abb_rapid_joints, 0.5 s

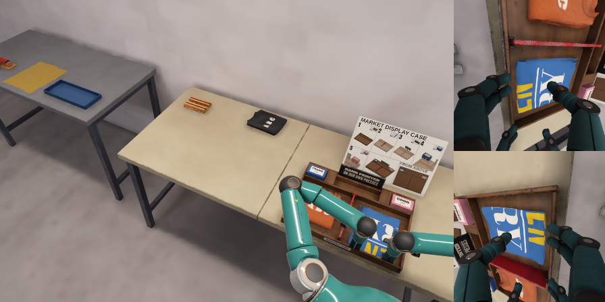R joints 133 46 -92 123 77 -78 -73, 459 -11 908, 44 1 -90, -90 -1 -44, 57, tips 0 -38 146, 12 36 147, -12 36 147. L joints 121 66 -83 136 -106 82 99, 451 117 908, 43 0 -90, 90 0 43, 57, tips 0 38 146, 12 -37 146, -12 -36 147. Torso joints 387. Base. Camera -468 215 2176, 61 36 -71, 50 -87 -1
T_ROB_R: MoveAbsJ [132.5,46.1,-92.1,122.5,77.3,-78.2,-72.9], vmax, fine, tool0;
T_ROB_R: g_MoveTo 57.3;
T_ROB_R: Set_thumb [0.0,-38.0,145.7];
T_ROB_R: Set_index [11.5,36.5,146.9];
T_ROB_R: Set_middle [-11.5,36.4,146.9];
T_ROB_L: MoveAbsJ [121.0,66.4,-83.5,135.6,-106.2,82.2,98.7], vmax, fine, tool0;
T_ROB_L: g_MoveTo 57.5;
T_ROB_L: Set_thumb [0.0,37.9,145.8];
T_ROB_L: Set_index [11.5,-36.8,146.5];
T_ROB_L: Set_middle [-11.5,-36.5,146.9];
Set_torso [386.5];
Set_base [0.0,0.0,0.0];

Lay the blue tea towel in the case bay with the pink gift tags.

T_ROB_R: MoveAbsJ [137.2,55.3,-85.5,119.5,93.5,-82.3,-86.7], vmax, fine, tool0;
T_ROB_R: g_MoveTo 101.3;
T_ROB_R: Set_thumb [0.0,-61.9,145.8];
T_ROB_R: Set_index [11.5,60.4,146.9];
T_ROB_R: Set_middle [-11.5,60.4,146.9];
T_ROB_L: MoveAbsJ [127.7,75.2,-77.3,130.0,-87.4,85.7,83.8], vmax, fine, tool0;
T_ROB_L: g_MoveTo 101.7;
T_ROB_L: Set_thumb [0.0,62.2,145.8];
T_ROB_L: Set_index [11.5,-60.8,146.5];
T_ROB_L: Set_middle [-11.5,-60.7,146.9];
Set_torso [385.7];
Set_base [0.0,0.2,0.0];
